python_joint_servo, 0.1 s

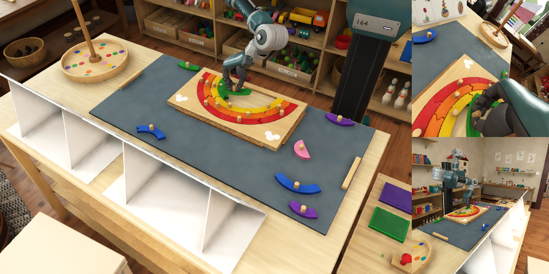R joints 103 60 -111 121 70 -109 148, 445 -294 94, 3 1 -100, 2 -100 -1, 6, tips 15 34 124, 24 56 126, 7 55 125, -10 40 63, -21 39 57. Torso joints 582. Base. Camera 1189 148 780, -54 -42 -73, -56 83 -6
arm.servo_j([1.790, 1.040, -1.940, 2.107, 1.217, -1.899, 2.589])
arm.gripper.move(0.006)
arm.move_thumb(0.015, 0.034, 0.124)
arm.move_index(0.024, 0.056, 0.126)
arm.move_middle(0.007, 0.055, 0.125)
arm.move_ring(-0.010, 0.040, 0.063)
arm.move_little(-0.021, 0.039, 0.057)
torso.move(0.582)
base.move(0.000, 0.000, 0.000)

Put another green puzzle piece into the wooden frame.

arm.servo_j([1.742, 0.967, -1.927, 2.058, 1.276, -1.904, 2.712])
arm.gripper.move(0.000)
arm.move_thumb(0.015, 0.037, 0.123)
arm.move_index(0.023, 0.055, 0.125)
arm.move_middle(0.006, 0.054, 0.125)
arm.move_ring(-0.010, 0.041, 0.063)
